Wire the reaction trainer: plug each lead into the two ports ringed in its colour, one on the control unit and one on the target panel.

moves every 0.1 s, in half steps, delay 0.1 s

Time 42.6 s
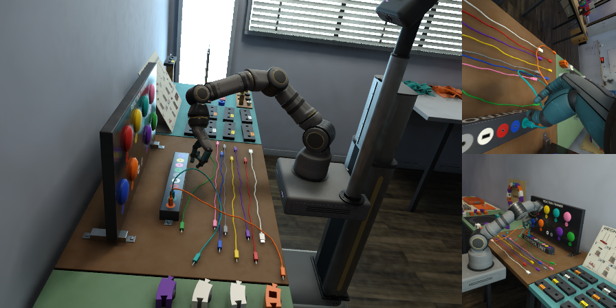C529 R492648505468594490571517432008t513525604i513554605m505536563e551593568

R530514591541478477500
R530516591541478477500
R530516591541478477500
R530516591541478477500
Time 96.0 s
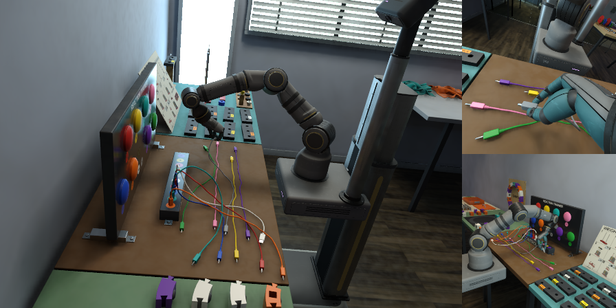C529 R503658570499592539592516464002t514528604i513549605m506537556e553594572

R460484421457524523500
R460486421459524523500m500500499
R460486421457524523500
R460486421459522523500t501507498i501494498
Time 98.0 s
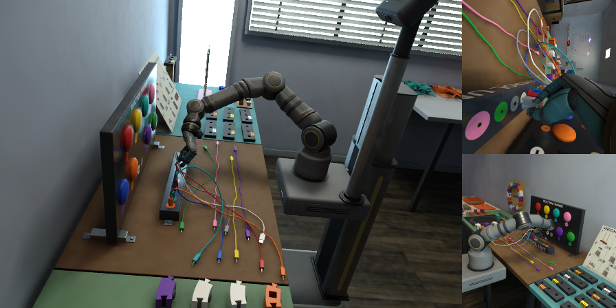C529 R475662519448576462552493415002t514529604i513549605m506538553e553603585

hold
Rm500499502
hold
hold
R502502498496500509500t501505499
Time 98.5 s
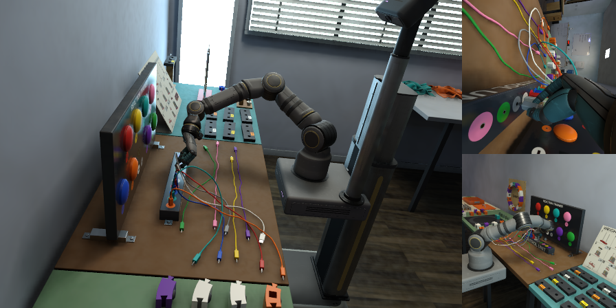C529 R475662519448576462552493415002t514528604i513550605m506537555e553603586

R505504497492500519500
R505506497490500519500
R502506498
R500506498497500506500
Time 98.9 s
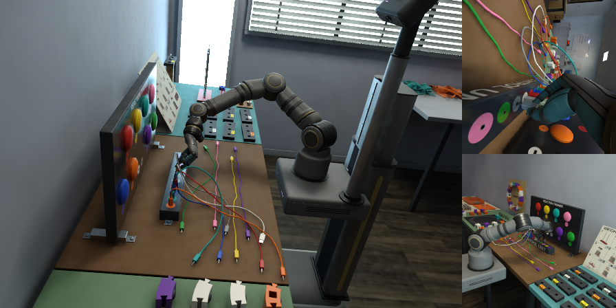C529 R476663518442570459552494415002t514529604i513550605m506537555e555605589

R500508500
R500508500
R500506502
R500506502i501494498
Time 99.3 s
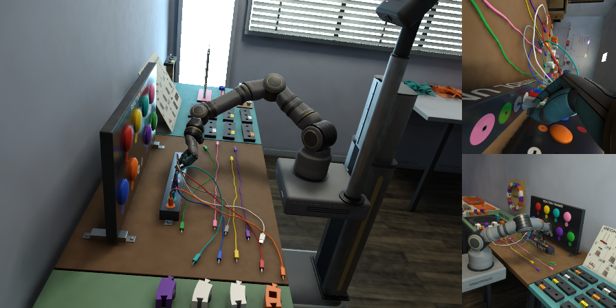C529 R476664518441569459552494415002t514529604i513550605m506537555e555605589

Rt501506498i501493498
Rt501508497i501492497m500501499
Rt501509497i501491497
Rt501510497i502489496
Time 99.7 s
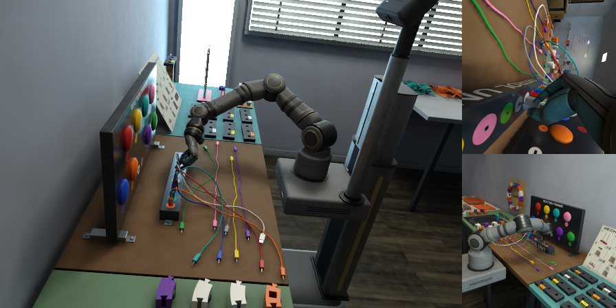C529 R476664518441569459552494415002t513529604i513549605m506538554e555606589

Rt501511497i502488496m500500499
R500502500502500500500t502514495i503486494
R498504500509500504500t503522491i504478490
R498506500517500509500t504525488i505475487
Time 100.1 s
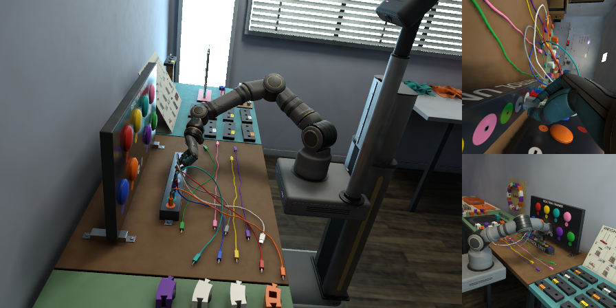C529 R476664518441570459552495415001t513530604i514549605m506538553e555605589

R498510502520500512500t504525488i504475487
R497512504520500512500t504525488
R497514506515500509500
hold
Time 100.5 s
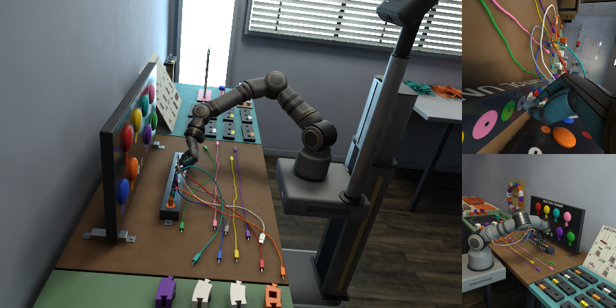C529 R476665518437569466553506415000t513531604i513549605m506537553e556602587

R495512505
hold
hold
hold
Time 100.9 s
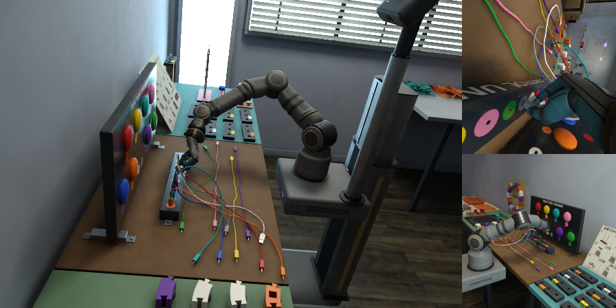C529 R476665519436569467553508415000t514531604i513549605m506537553e556601587

R493516503t504528485i506471483
R491522502t505529484i507470482
R491522502
Rt505529484
hold
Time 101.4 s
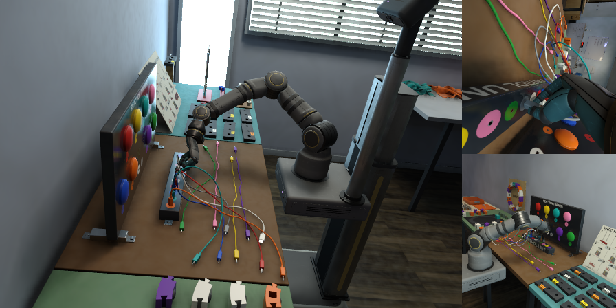C529 R475667518436569467553508415000t514531603i513549605m506537553e555602587

hold
R495506505t502516494i503483493
R495498505t501500500i500499500
R497490506t500499500i500501500
R503482507t500498500i500501500
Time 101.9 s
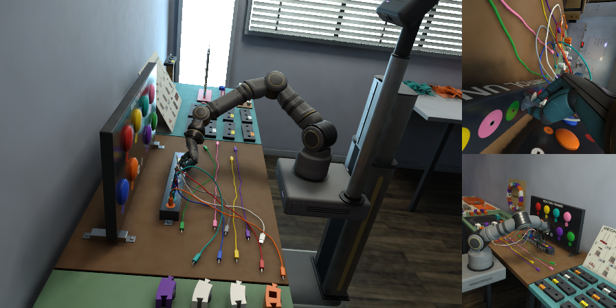C529 R475667519436569467553508415002t513530604i513552606m506537553e555602587

R518466513502500500500t500498500i500500499
R535454521504498499500t500497500i500500499
R544446524515492495500
R544448524527484489500t500497500m500500501
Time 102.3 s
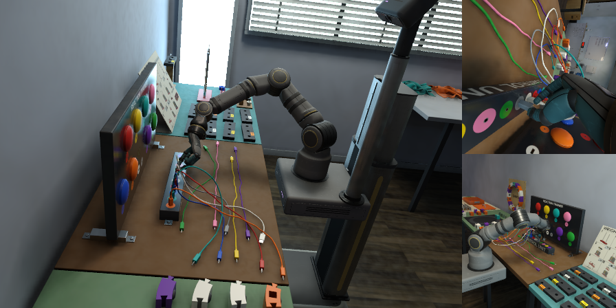C529 R479661521437570468553510416005t513528604i513553605m506537553e560597588

R540452524537478486500m500499504
R536458527542476483500t500498501
R532468534542476483500t500498501i500501501m499499506
R527478542542476483500
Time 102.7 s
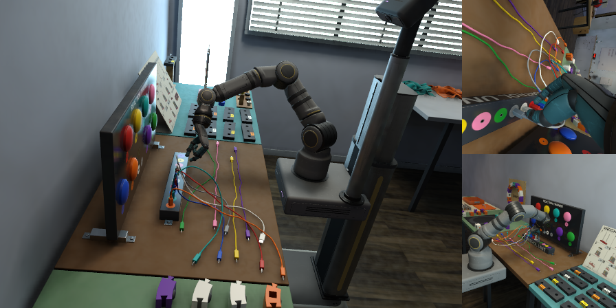C529 R485654526446581476564521426007t513525604i513554605m506536557e563589581

R522490549542476483500m499500504
R518498556544476484500m500500502
R515502560544476482500m500500502
R515504562544476482500
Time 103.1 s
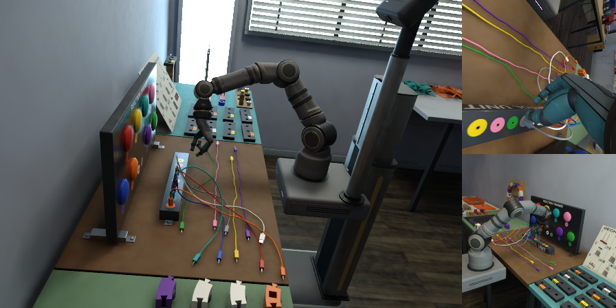C529 R489654534455589489575530441008t513524605i513554606m505536561e561587576

R515506562542476483500m500501501
R515506562542476483500
R515506562542476483500
R515506562544476484500
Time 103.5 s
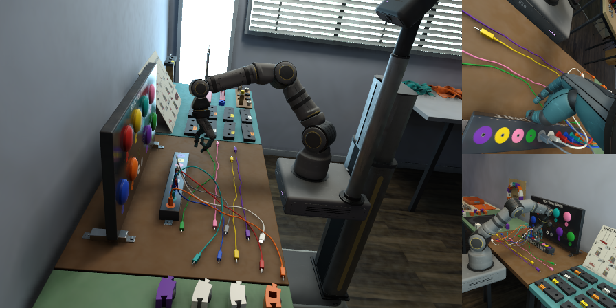C529 R492655544464593504584535459009t513524605i513554606m505537562e559588572

R515508562544476484500
R515508562544478484500
R517508562544476484500
R517508560542476483500
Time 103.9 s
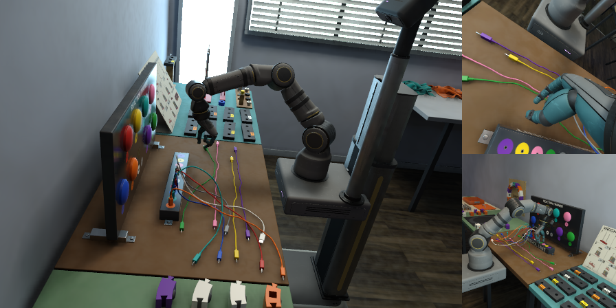C529 R494656554471593522591534478009t513524605i513554606m505537562e556589569

R517506562542476483500
R515508560542476483500
R515510560544476484500
R514514557544476484500
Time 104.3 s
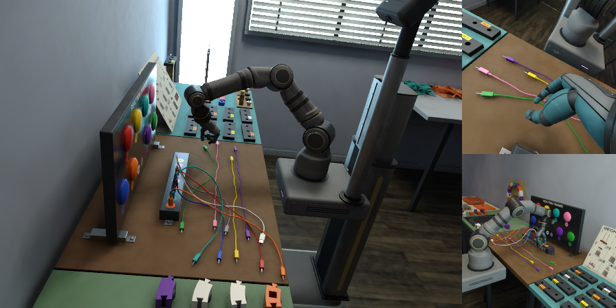C529 R497657564475589539596528498009t513524605i513554606m505537562e555589567

R513518553544476484500
R512524547542476483500
R509532540542476483500
R506540534542476483500
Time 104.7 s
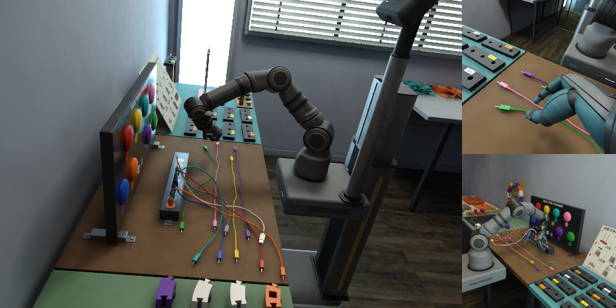C529 R499660572476580555597518516009t513524605i513554606m505537562e553591564

R503550529542476483500
R500554522541476485500
R499550516535480486500
R498540510528484491500
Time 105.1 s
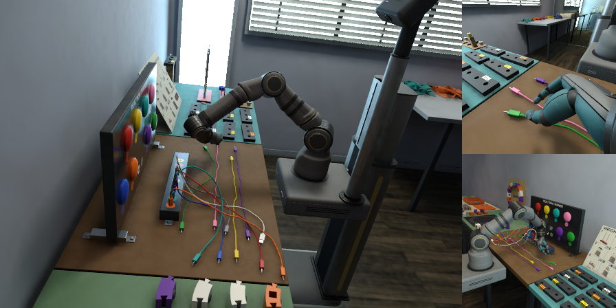C529 R499668577475569568595505530009t513524605i513554606m505537562e548596561

R499524506517490495500
hold
hold
hold
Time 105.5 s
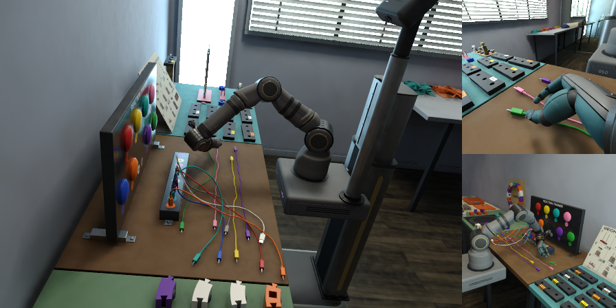C529 R499671577473564572594500535009t513524605i513554606m505537562e546599560

R500500500
hold
R499502504
R497516516e494512513
R494532531
R491540539
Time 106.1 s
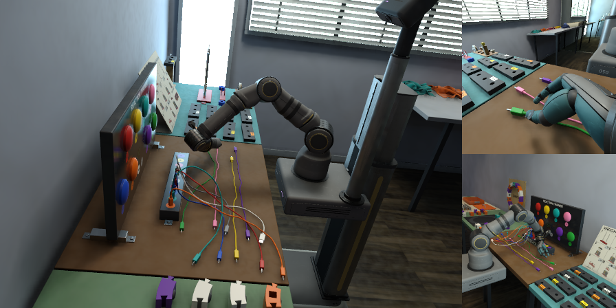C529 R499672578473564572594500535009t513524605i513554606m505537562e545600561

R490540541
R489534537
R490528533
hold
